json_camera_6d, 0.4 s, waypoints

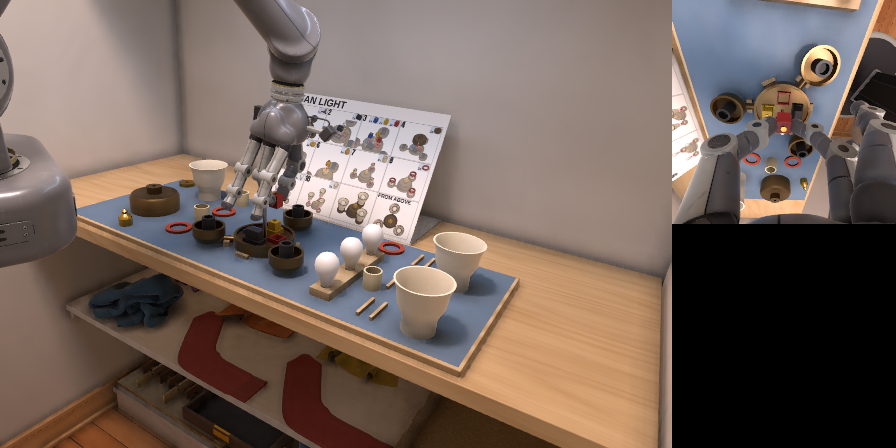R -113 -60 943, -15 90 40, -50 28 -82, 14, tips 0 -20 175, 30 95 176, 0 17 177, -30 101 174. Base. Camera 440, 6 -92 -38
{"arm": {"position": [-0.113, -0.060, 0.943], "rotation": [0.854, 0.323, -0.408, -0.498, 0.282, -0.820], "gripper": 0.014, "thumb": [0.000, -0.020, 0.175], "index": [0.030, 0.095, 0.176], "middle": [0.000, 0.017, 0.177], "ring": [-0.030, 0.101, 0.174]}, "base": [0.000, 0.000, 0.000]}

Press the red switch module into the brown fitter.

{"arm": {"position": [-0.113, -0.013, 0.959], "rotation": [0.837, 0.327, -0.440, -0.529, 0.275, -0.803], "gripper": 0.000, "thumb": [0.000, -0.003, 0.168], "index": [0.030, 0.095, 0.176], "middle": [0.000, -0.009, 0.165], "ring": [-0.030, 0.108, 0.170]}, "base": [0.000, 0.000, 0.000]}
